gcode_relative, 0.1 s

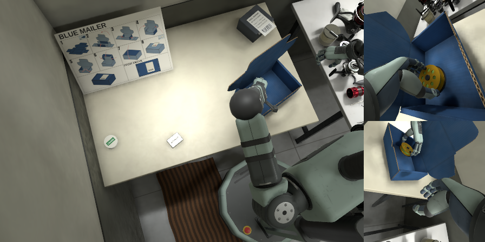R 382 -363 143, -1 0 -100, 77 64 -1, 33, tips 12 17 104, 18 62 105, 3 62 105, -11 63 102. L 442 -90 63, 0 0 -100, -57 82 0, 61, tips 13 -3 104, 18 -77 105, 4 -77 105, -10 -71 102. Base. Camera 195 436 1291, 24 -14 -96, -53 -85 -1

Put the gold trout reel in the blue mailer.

T1 G91 G1 X0.0 Y0.0 Z0.0 A0.0 B0.0 C0.0 S33.0
T2 G91 G1 X-0.5 Y-0.2 Z-7.1 A0.0 B0.0 C0.0 S46.4
T2 M100 (ring) 0.1 1.5 0.0
